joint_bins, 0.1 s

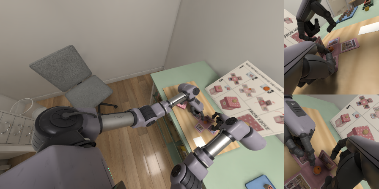R joints 40 -15 73 6 -82 -14, 657 -82 58, -8 12 -99, 91 41 -2, 24, tips 15 19 109, 23 72 110, 5 44 74, -11 40 66, -27 38 59. L joints 45 -9 53 42 -81 -60, 636 23 1, -5 -27 -96, -37 90 -23, 0, tips 32 -78 94, 26 -110 121, 5 -40 64, -11 -37 59, -27 -36 54. Torso joints 404. Base. Camera 198 55 680, 28 41 -87, 82 -57 0

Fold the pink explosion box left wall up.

124 130 133 134 126 126 65 128 128 128 128 128 128 128 128 128 128 128 128 128 128 128 128 128 128 128 128 128 0 128 128 128 128 128 128 128 128 128 128 128 128 128 128 128 128 128 128 128
